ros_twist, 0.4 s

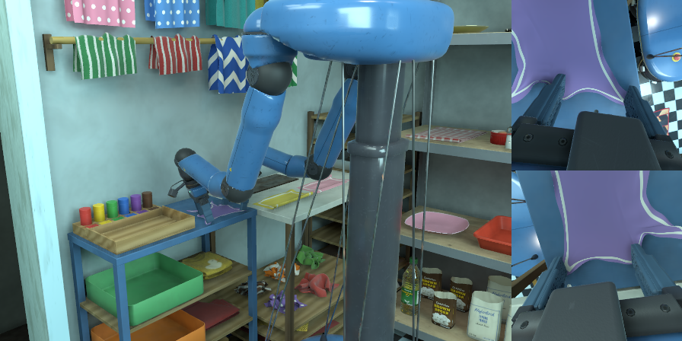R 527 -85 746, 0 25 -97, 100 0 0, 89. L 515 70 746, -12 -26 -96, -91 41 0, 81. Base. Camera -752 1151 1323, 67 -71 -24, -73 -68 -1

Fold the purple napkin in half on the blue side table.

right_twist: {linear: {x: 0.000, y: 0.000, z: 0.000}, angular: {x: 0.00, y: 0.00, z: 0.00}}
right_gripper: {position: 0.089}
left_twist: {linear: {x: 0.011, y: 0.015, z: 0.000}, angular: {x: 0.00, y: 0.00, z: 0.21}}
left_gripper: {position: 0.086}
cmd_vel: {linear: {x: 0.000, y: 0.000}, angular: {z: 0.000}}
